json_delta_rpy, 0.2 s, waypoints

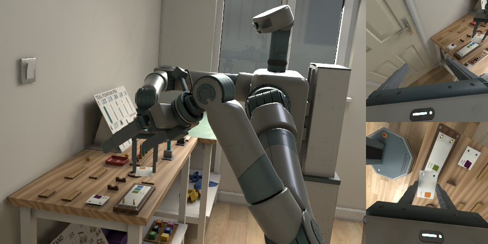R 481 66 867, -1 -1 -100, 97 25 -1, 59. L 392 522 1088, 76 -26 -60, -43 -89 -15, 128. Base. Camera 113 1365 1349, 18 -96 -22, -98 -19 7

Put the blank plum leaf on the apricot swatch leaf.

{"right": {"position": {"x": 1.2, "y": 64.6, "z": -10.9}, "rotation": {"roll": 0.1, "pitch": -0.4, "yaw": -7.0}, "grip": 0.44}, "left": {"position": {"x": 0.0, "y": 0.1, "z": -0.2}, "rotation": {"roll": 0.0, "pitch": -0.1, "yaw": 0.0}}, "base": {"forward": -0.1, "left": 0.1, "turn_left": 0.0}}
